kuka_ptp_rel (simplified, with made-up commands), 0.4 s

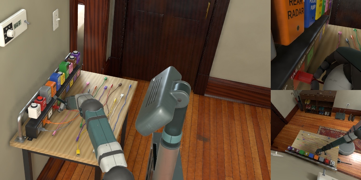R joints 65 70 57 5 51, 443 -719 26, 56 -12 -82, -24 -97 -2, 0, tips 17 36 105, 19 58 107, 6 43 75. Torso joints 622. Base. Camera 95 799 1216, -4 -83 -55, -99 -3 11

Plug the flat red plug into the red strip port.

PTP_REL {A1 0.66, A2 -1.09, A3 2.52, A4 -1.67, A5 0.17}
GRIP(1.6)
SET_thumb({thumb_x 1.5, thumb_y -0.4, thumb_z 0.6})
SET_base({forward 0.2, left 0.0, turn_left 0.10})
